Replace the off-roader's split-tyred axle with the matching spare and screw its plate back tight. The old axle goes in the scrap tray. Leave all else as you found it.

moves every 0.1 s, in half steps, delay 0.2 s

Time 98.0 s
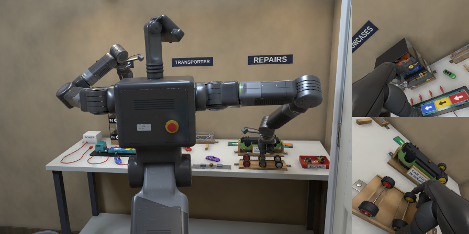C514 R597654628500600500519500598062t515495625i516600626m507543574r490540565l478539559e614557546 L435572683500600499495500400096t515512623i521394624m504394625r487393622l472396602e373566633

Rr500501499
R498496499
Ri500497500m500500499
hold
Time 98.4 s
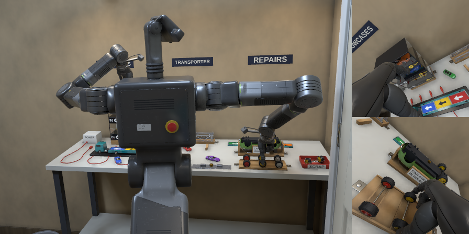C514 R597654628500600500519500598057t515497624i516596626m507543570r490541563l479539556e614557546 L435572683500600499495499400096t515512623i521394624m504394625r487393622l472396602e373566633

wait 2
Rt500504501i500496501
R499496502
R499492502
R498490499
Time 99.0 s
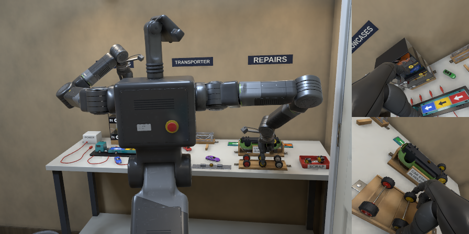C514 R597653628500600500519500598056t515498624i516595626m507543570r490541562l479539556e614557546 L435572683500600499495500400096t515512623i521394624m504394625r487393622l472396602e373566633

R498486499499498502500
R498482499
R499476502500500500500
R497474501
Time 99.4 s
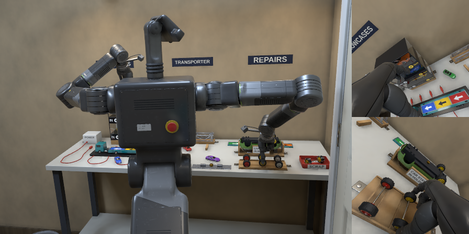C514 R597652628500600500519500598056t515498625i516595626m507543570r490541562l479539556e614556545 L435572683500600499495499400096t515512623i521394624m504394625r487393622l472396602e373566633

R497478501
R498484499
R498490499
hold
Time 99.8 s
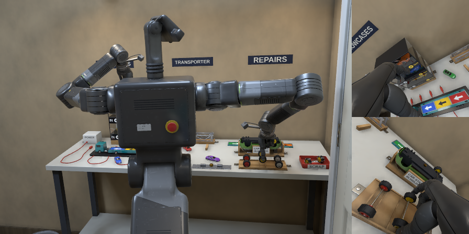C514 R597647628500600500519500598055t515499625i516594626m507543570r490541562l479539556e613554543 L435572683500600499495499400096t515512623i521394624m504394625r487393622l472396602e373566633

hold
R499498502
hold
R497484505
R495460511
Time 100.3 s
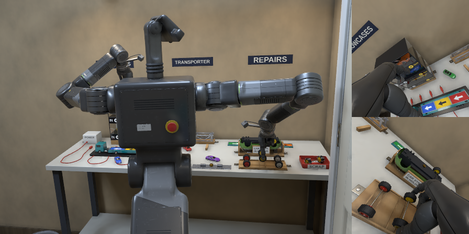C514 R597647628500600500519500598055t515499625i516594626m507543570r490541562l479539556e613554542 L435572683500600499495500400096t515512623i521394624m504394625r487393622l472396602e373566633

R492434521e494492488
R490418535
R485422555501500498500
R481444577505500498500
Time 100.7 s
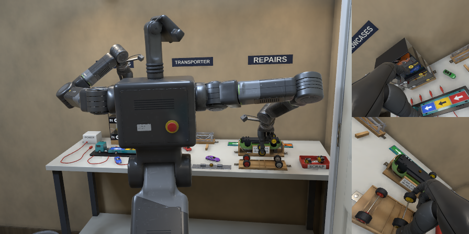C514 R596638631500600500519500598055t515499625i516594626m507543570r490541562l479539556e613552541 L435572683500600499495500400096t515512623i521394624m504394625r487393622l472396602e373566633

R477470595507500499500
R476488606510500498500
R474498605510500498500
R474502601510500498500
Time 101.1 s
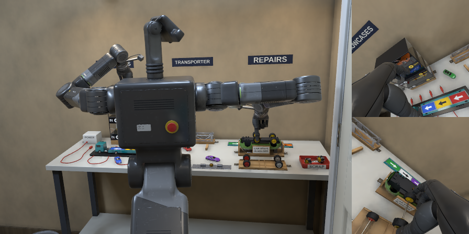C514 R592628649501600504519496598055t515499625i516594626m507543570r490541562l479539556e615558553 L435572683500600500495500400096t515512623i521394624m504394625r487393622l472396602e373566633

R477500591508500497500
R480498575507500499500
R488498549505502498500
R493496523
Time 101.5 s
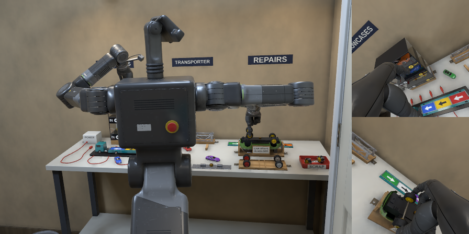C514 R588629666502600509519491598055t515499625i516594626m507543570r490541562l479539556e616563567 L436572683500600499495499400096t515512623i521394624m504394625r487393622l472396602e373566633

hold
hold
hold
hold
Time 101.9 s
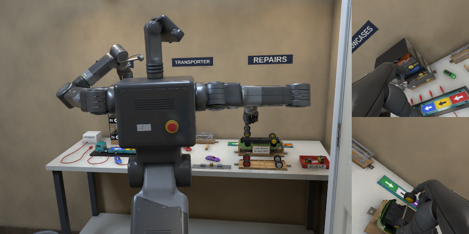C514 R587629671502599510520489597055t515499625i516594626m507543570r490541562l479539556e615566573 L435572683500600499495499400096t515512623i521394624m504394625r487393622l472396602e373566633

hold
R499500497
hold
R499498497
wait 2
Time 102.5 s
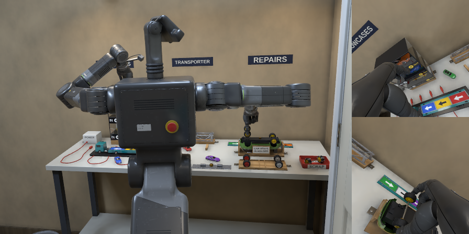C514 R587629671502599511520489597055t515499625i516594626m507543570r490541562l479539556e615566572 L435572683500600499495499400096t515512623i521394624m504394625r487393622l472396602e373566633

R495512496504496500500
R494526493507494499500
R495534491507496499500
R495530496505498498500
R496524498503498499500
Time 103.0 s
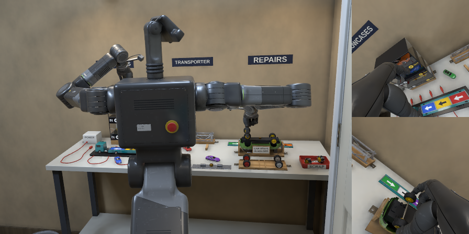C514 R587634670502599514517486597055t515499625i516594626m507543570r490541562l479539556e616566571 L435572683500600499495499400096t515512623i521394624m504394625r487393622l472396602e373566633

R497516501
R499508502
hold
hold
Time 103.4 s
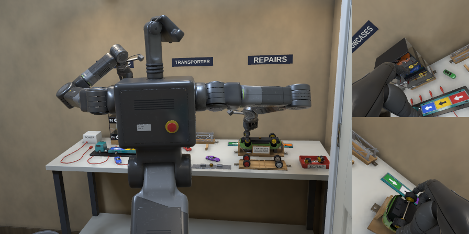C514 R587638670503599515516485597055t515499625i515594626m507543570r490541562l479539556e615567572 L435572683500600499495499400096t515512623i521394624m504394625r487393622l472396602e373566633

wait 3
R498496499
hold
hold
Rt500501500i500499500
Rt500499500i500501500
R498498499
Rt500498500i500502500
Rt500498500i500502500
Rt500497500i500503500
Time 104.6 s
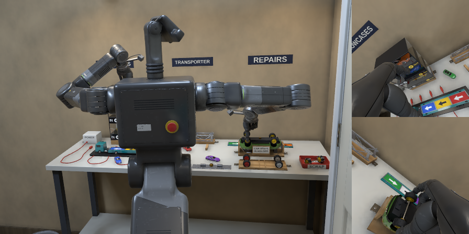C514 R587637670503599515516485597057t515498625i515595626m507543570r490541562l479539556e615567572 L435572683500600499495499400096t515512623i521394624m504394625r487393622l472396602e373566633

Rt500493499i500507499m500500502r500500501l500500501
Ri500507498m500500503r500500502l500500502
Rt500495499m500500503
Ri500503499m500500502r500500502l500500502
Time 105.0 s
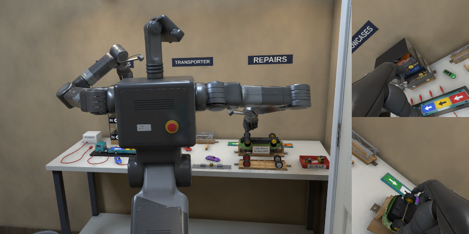C514 R587638670503599515516485597064t515493625i515600625m507543570r490541562l479539556e615567572 L435572683500600499495499400096t515512623i521394624m504394625r487393622l472396602e373566633

Rm500500502
Ri500503499r500499501
hold
Rr500500501
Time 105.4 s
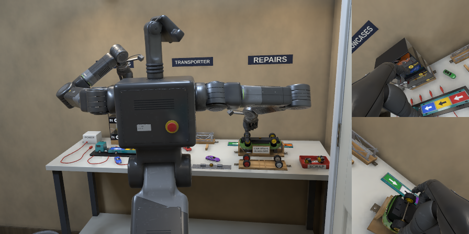C514 R587638670503599515516485597070t515488623i515604624m507543573r491541565l479539559e615567572 L435572683500600499495499400096t515512623i521394624m504394625r487393622l472396602e373566633

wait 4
R499500502496500500500
R501504507488502503500
R503506512480502504500
R502508514479502503500
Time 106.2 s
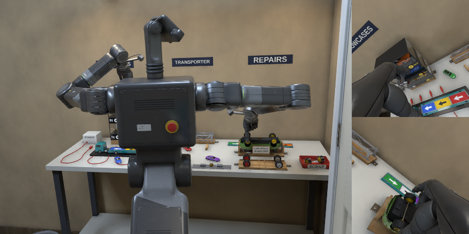C514 R587638670503599514516486598071t515488623i515605624m507543574r491541566l479539559e615568573 L435572683500600499495499400096t515512623i521394624m504394625r487393622l472396602e373566633

R500506513483502503500
R499502511
R501500507
R502498505
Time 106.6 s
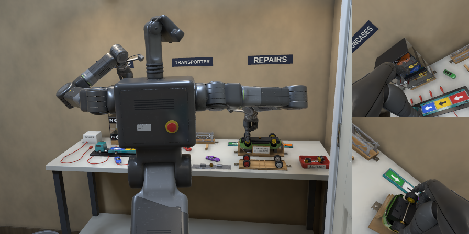C514 R588640673500600501518499598072t515488623i515605624m507543574r491541566l479539559e614569578 L435572683500600499495499400096t515512623i521394624m504394625r487393622l472396602e373566633

R500498504
hold
R497498496
R497498492t500503501
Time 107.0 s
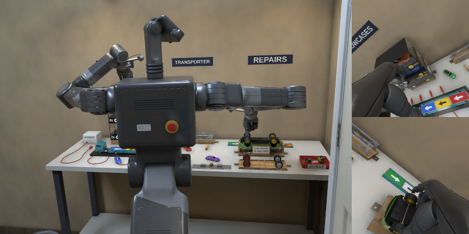C514 R588640674500600500518500598073t515486622i515605624m507543574r491541566l479539559e614570580 L435572683500600499495499400096t515512623i521394624m504394625r487393622l472396602e373566633

R498490490
R499476493t500501500
R497462496
R497452496t500499500
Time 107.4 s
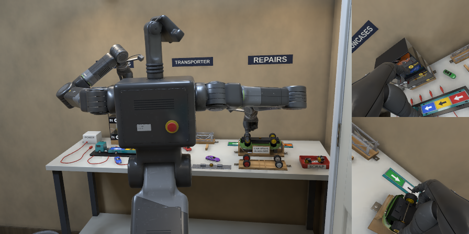C514 R588639673500600500518500598071t515488623i515605624m507543574r491541566l479539559e614569579 L435572683500600499495499400096t515512623i521394624m504394625r487393622l472396602e373566633

R497458496
hold
hold
R498498499
